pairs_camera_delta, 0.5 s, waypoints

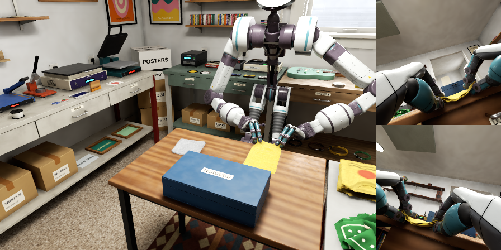R 366 81 1335, 7 76 -65, -24 -62 -75, 0, tips 22 49 154, 32 67 155, 6 64 155. L 467 98 1292, -69 65 -31, 24 62 75, 0, tips 22 -47 154, 30 -66 156, 6 -63 155. Base. Camera 1456, -2 -91 -42

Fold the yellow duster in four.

R: position x=+0 y=-4 z=-3 rotation rx=+1.3 ry=+0.3 rz=-0.6 grip=+1 thumb thumb_x=+2 thumb_y=+27 thumb_z=-11 index index_x=-3 index_y=-18 index_z=-8 middle middle_x=+1 middle_y=-8 middle_z=-4 | L: position x=+0 y=-4 z=-3 rotation rx=+0.9 ry=+0.2 rz=-0.4 thumb thumb_x=+3 thumb_y=-29 thumb_z=-11 index index_x=-1 index_y=+19 index_z=-8 middle middle_x=+1 middle_y=+10 middle_z=-5 | base forward=+0 left=+0 turn_left=+0.0
